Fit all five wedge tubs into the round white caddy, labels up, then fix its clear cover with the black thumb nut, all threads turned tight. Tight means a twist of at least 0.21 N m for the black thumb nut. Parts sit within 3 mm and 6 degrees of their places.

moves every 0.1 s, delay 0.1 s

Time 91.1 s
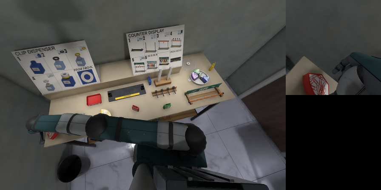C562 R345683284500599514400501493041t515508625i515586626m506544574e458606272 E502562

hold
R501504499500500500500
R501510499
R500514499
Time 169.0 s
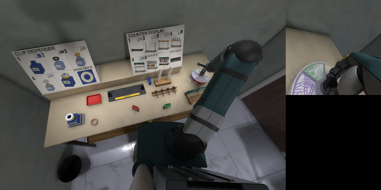C562 R624684401491599508566500575021t512526624i524560626m507564625e580567323 E502562

R503500496509516508500
R503500496509514507500t512535486i496479491
R503500496507512506500
R502499496505508504500
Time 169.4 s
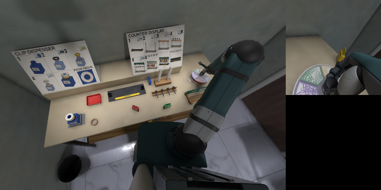C562 R624684401484596523580499560020t511527624i524560626m507565625e581566322 E502562

R502499497502504502500t514535486
hold
hold
R500500499500500500500
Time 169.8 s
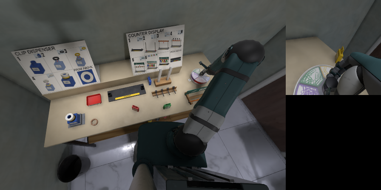C562 R624684401482595526583500556021t512527624i524560626m507565625e581566322 E502562

hold
hold
Rt514535485
R500500500500500500500
hold
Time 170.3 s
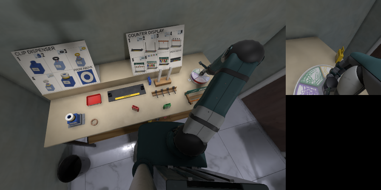C562 R624684401483595526582500557020t512527624i523560626m507565625e581566322 E502562

hold
Rt515535485
Rt514534486i497481491m499483493
Rt507517495i499490496m499491497
Rt499500500i500501500m500500501
Rt499498500i499503500m500502500
Rt500496500i500504500m500504500
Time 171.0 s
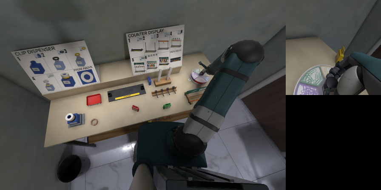C562 R623684401483595525582499558022t512526624i524560626m506565625e581567322 E502562

Rt502490499i499513499m500511499
Rt503489500i500517499m500514500
Rt503495500i500513499m500507500
Ri500505500m500501500
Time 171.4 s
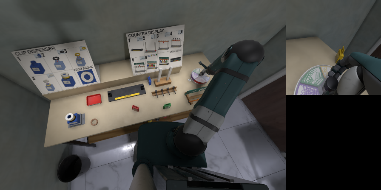C562 R624684401483595526582500557042t513517624i523572625m506576625e581567322 E502562

Ri500499500
Rt500502500
hold
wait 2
R501494498500501500500t500492500i500508500m500508500
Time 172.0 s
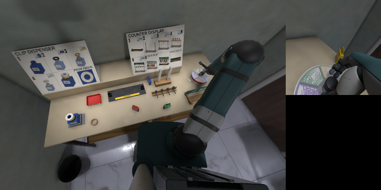C562 R624684401483595526582500557044t515517624i523576625m506577625e581567322 E502562

R502486497501502501500
R502477497
R501469498499499500500m500502500
R504459497495496498500
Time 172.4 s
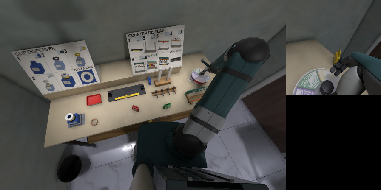C562 R624677400482595527583500555059t515510624i523584625m506584625e580563320 E502562

R508452492491492496500
R514457485484484493500
R519468480480478492500
R518484483482481494500
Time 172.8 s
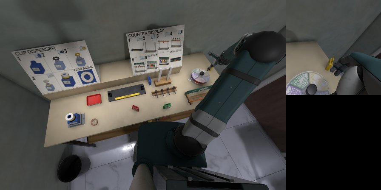C562 R629659395487599507572504569060t515509624i523584625m506584625e577553312 E502562

R513495488488486497500
R507500493493492498500
hold
hold
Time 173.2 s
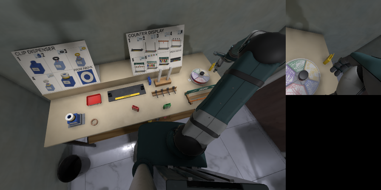C562 R634656390492599490559513579060t515509624i523584625m506584625e578553310 E502562

R500500500
hold
hold
hold
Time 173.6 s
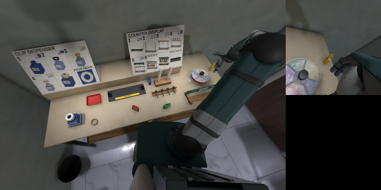C562 R634656390492599489559513579060t515509624i523584625m506584625e578553310 E502562

hold
hold
hold
hold
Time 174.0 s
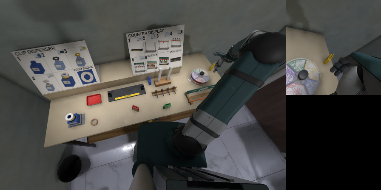C562 R634656390492599490560513579060t515509624i523584625m506584625e578553310 E502562

done
